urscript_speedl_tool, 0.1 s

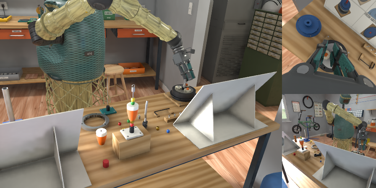R 292 488 1242, 42 84 -35, -64 0 -77, 19. Camera 613, 2 44 90, 100 -5 0

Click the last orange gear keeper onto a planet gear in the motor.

speedl(in_tool([0.096, 0.002, -0.146, 0.00, 0.00, 0.00]), a=5)
rq_move(212)
